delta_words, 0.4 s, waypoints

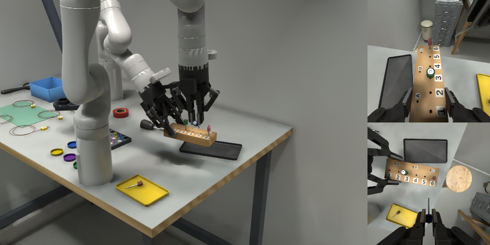R 35 407 968, 7 100 4, 95 -5 -32, 12. L -22 493 1085, 57 77 -31, -48 0 -88, 56. Camera 1404, 0 40 91, 100 0 0

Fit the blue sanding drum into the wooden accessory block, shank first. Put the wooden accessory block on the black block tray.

R right 43 up 24 away 69 tipnear 25 ccw 2 tipleft 8 close 12 L right 0 tipaway 0 close 10
